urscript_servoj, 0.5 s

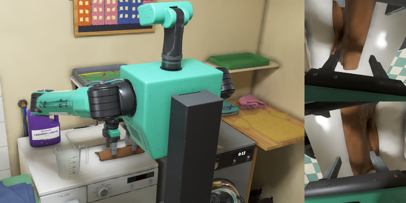R joints 49 30 -76 102 57 -83 -22, 497 -70 58, -1 13 -99, 100 0 -1, 74. L joints 72 21 -105 98 68 -74 -9, 500 40 59, 1 4 -100, -100 2 -1, 74. Torso joints 802. Base. Camera -1005 691 991, 80 -47 -38, -49 -87 5
servoj([0.8573, 0.5244, -1.3298, 1.7890, 0.9971, -1.4420, -0.3811]) # right
rq_move(83) # right
servoj([1.2526, 0.3727, -1.8254, 1.7142, 1.1907, -1.2962, -0.1526]) # left
rq_move(83) # left
set_torso([0.802])
set_base([0.000, 0.000, 0.0000])

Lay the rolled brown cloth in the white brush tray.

servoj([0.8433, 0.5231, -1.3365, 1.7727, 0.9707, -1.4117, -0.3905]) # right
rq_move(90) # right
servoj([1.2366, 0.3666, -1.8369, 1.7001, 1.1529, -1.2775, -0.1432]) # left
rq_move(90) # left
